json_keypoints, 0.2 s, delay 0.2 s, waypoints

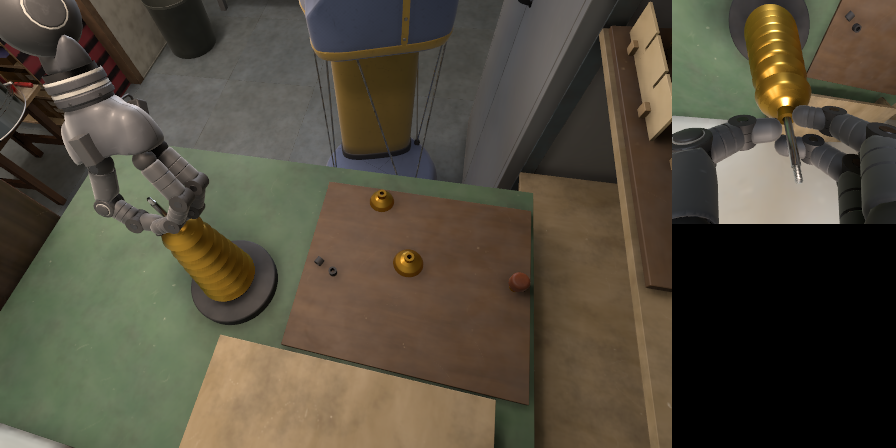R 795 -368 1203, 44 12 -89, 4 99 16, 1, tips 0 -14 159, 15 17 161, -15 2 156. Base. Camera 1039 -103 1624, -47 -7 -88, 5 99 -10
{"arm": {"points": [741.8, -382.5, 1309.5, 794.4, -378.1, 1201.3, 795.3, -357.8, 1204.5], "thumb": [0.0, -13.6, 158.8], "index": [15.2, 17.1, 161.0], "middle": [-15.2, 2.0, 156.0]}, "base": [0.0, 0.0, 0.000]}

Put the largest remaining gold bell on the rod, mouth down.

{"arm": {"points": [742.2, -381.8, 1303.2, 794.2, -379.2, 1194.4, 795.3, -355.6, 1198.1], "thumb": [0.0, -15.8, 159.0], "index": [15.2, 19.0, 161.0], "middle": [-15.2, 3.9, 156.0]}, "base": [0.0, -0.1, -0.001]}
